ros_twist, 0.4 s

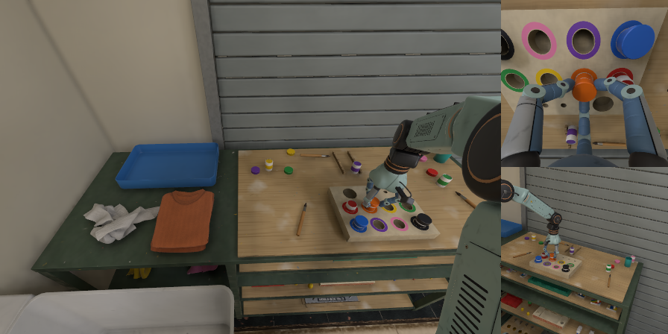R 457 -214 81, 0 -1 -100, 52 86 0, 31, tips 0 -25 146, 21 12 146, -19 10 145. Base. Camera 63 206 622, 73 -3 -69, -5 -100 0

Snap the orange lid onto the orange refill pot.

twist: {linear: {x: 0.000, y: 0.000, z: -0.020}, angular: {x: 0.00, y: 0.00, z: 0.00}}
gripper: {position: 0.038}
thumb: {thumb_x: 0.000, thumb_y: -0.040, thumb_z: 0.012}
index: {index_x: 0.046, index_y: 0.029, index_z: 0.019}
middle: {middle_x: -0.047, middle_y: 0.023, middle_z: 0.018}
cmd_vel: {linear: {x: 0.000, y: 0.000}, angular: {z: 0.000}}
